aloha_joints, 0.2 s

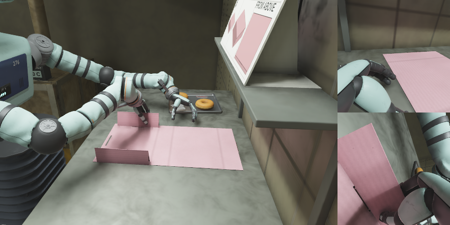R joints 74 17 -54 80 77 -68 -10, 548 119 879, 37 1 -93, 0 100 2, 12, tips 12 24 105, 18 49 105, 3 49 106. L joints 57 37 -27 62 98 -51 36, 692 150 879, 0 -78 -63, -100 0 0, 67, tips 13 0 105, 18 -80 105, 3 -80 105. Torso joints 205. Base. Camera 718 -738 1327, -8 90 -43, 100 9 0
[0.992, 0.641, -0.480, 1.074, 1.714, -0.898, 0.628, 0.84, 0.013, 0.000, 0.105, 0.018, -0.080, 0.105, 0.003, -0.080, 0.105, 1.288, 0.300, -0.936, 1.396, 1.343, -1.193, -0.173, 0.15, 0.012, 0.024, 0.105, 0.018, 0.049, 0.105, 0.003, 0.049, 0.106, 0.205, 0.000, 0.000, 0.000]

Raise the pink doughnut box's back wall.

[0.992, 0.641, -0.480, 1.076, 1.713, -0.897, 0.628, 0.84, 0.014, 0.001, 0.105, 0.018, -0.079, 0.105, 0.003, -0.079, 0.105, 1.269, 0.347, -0.886, 1.465, 1.371, -1.160, -0.181, 0.10, 0.013, 0.028, 0.104, 0.018, 0.045, 0.105, 0.003, 0.047, 0.105, 0.205, 0.000, 0.000, 0.000]
